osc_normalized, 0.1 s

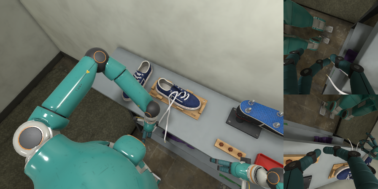R 304 -319 906, -3 47 -88, -36 82 44, 30, tips 0 -32 146, 12 -8 133, -12 37 146. L 284 28 782, -24 0 -97, 93 30 -23, 29, tips 0 7 145, 12 -72 147, -12 -7 146. Base. Camera 144 -131 1693, 31 31 -90, 54 -84 -10

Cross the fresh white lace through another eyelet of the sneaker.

[0.000, 0.000, 0.000, 0.000, 0.000, 0.000, 0.53, 0.000, 0.000, 0.000, 0.000, 0.000, 0.000, 0.000, 0.000, 0.000, 0.000, 0.000, 0.000, 0.000, 0.000, 0.000, 0.46, 0.000, 0.011, -0.003, 0.000, 0.000, 0.000, 0.000, -0.020, 0.005, 0.000, 0.000, 0.000]
